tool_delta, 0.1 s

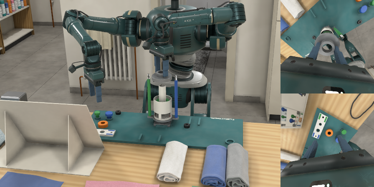R -216 721 1636, 0 100 -1, -45 1 89, 66. L 64 633 1661, 0 100 -1, -52 0 85, 46. Base. Camera 886, -2 40 92, 100 4 0

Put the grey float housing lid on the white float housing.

R500500500 L500500515500500500490 B500500500
